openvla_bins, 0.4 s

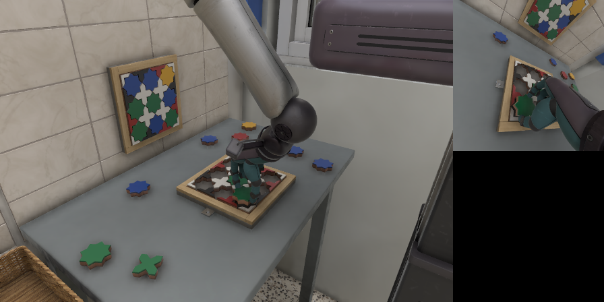R 42 91 679, 1 89 47, -52 -39 76, 27, tips 15 17 124, 16 74 125, 6 45 63, -11 43 56, -22 42 51. Base. Camera 449, -1 -89 -47

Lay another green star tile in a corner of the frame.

128 133 130 128 128 128 32 128 128 128 128 128 128 128 128 128 128 128 128 128 128 128 128 128 128
